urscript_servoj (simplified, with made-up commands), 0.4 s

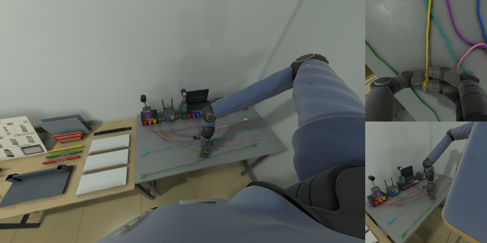R joints 88 45 -128 125 -59 -21 -161, 493 -253 790, -4 -2 -100, 82 -57 -3, 2, tips 0 -13 158, 15 10 159, -15 12 159. Torso joints 806. Base. Head -12 50. Camera 132 -23 1617, 62 -13 -77, -21 -98 0
servoj([1.5301, 0.7840, -2.2272, 2.1788, -1.0268, -0.3647, -2.8094])
rq_move(252)
set_thumb([0.000, -0.013, 0.158])
set_index([0.015, 0.010, 0.159])
set_middle([-0.015, 0.012, 0.159])
set_torso([0.806])
set_base([0.000, 0.000, 0.0000])
set_head([-0.2103, 0.8740])

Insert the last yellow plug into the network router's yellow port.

servoj([1.5837, 0.7832, -2.1767, 2.2208, -1.1041, -0.3162, -2.2873])
rq_move(255)
set_thumb([0.000, 0.006, 0.145])
set_index([0.015, -0.007, 0.150])
set_middle([-0.015, -0.004, 0.150])
set_torso([0.804])
set_base([0.000, 0.000, 0.0004])
